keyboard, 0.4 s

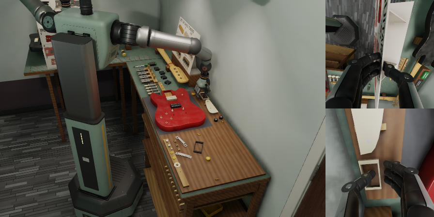R 302 1092 1675, -1 100 0, -96 -1 -28, 18, tips 0 -19 145, 23 17 146, 0 17 147, -23 16 146. L -652 721 1980, -3 100 7, -42 -8 90, 0, tips 0 9 144, 23 -6 146, 0 -6 146, -23 -6 146. Base. Camera 1122, 1 59 81, 100 -2 0

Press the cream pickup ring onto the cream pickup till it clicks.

-
